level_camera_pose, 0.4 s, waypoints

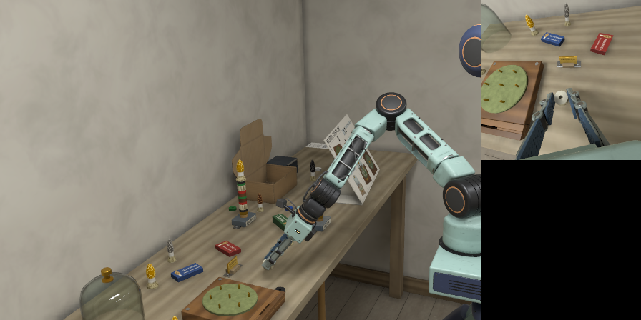R 31 821 1506, -61 78 12, 19 0 98, 31. Base. Camera 891, -2 31 95, 100 7 0
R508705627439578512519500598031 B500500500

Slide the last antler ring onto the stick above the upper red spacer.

R526689655446579529546499589019
